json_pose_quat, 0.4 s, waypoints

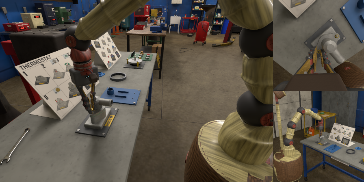R 601 210 955, 0 -1 -100, -28 -96 1, 12. Camera 172 529 1325, 46 -73 -50, -85 -53 0
{"arm": {"position": [0.601, 0.210, 0.955], "rotation": [0.003, 0.990, -0.143, 0.001], "gripper": 0.012}}

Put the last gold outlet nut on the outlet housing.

{"arm": {"position": [0.600, 0.208, 0.956], "rotation": [0.005, 0.990, -0.144, 0.001], "gripper": 0.000}}
